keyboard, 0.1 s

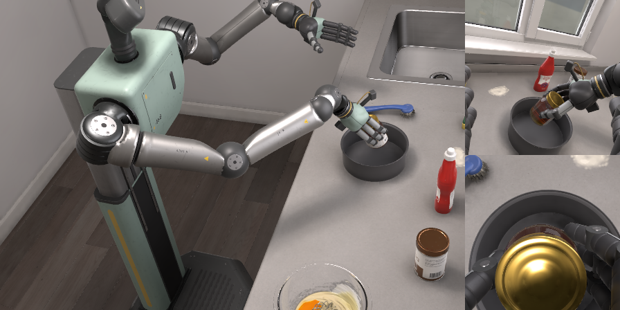R 253 1263 1410, 59 78 21, 34 0 -94, 61, tips 0 -41 145, 23 29 146, 0 38 147, -23 34 147. L 172 1081 1632, 60 9 -79, -77 -22 -61, 126, tips 0 76 145, 23 -74 147, 0 -74 147, -23 -74 147. Camera 1394, -10 68 73, 99 15 0

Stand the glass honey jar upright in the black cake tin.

R> a2 f12 s1 k1 j2 x15
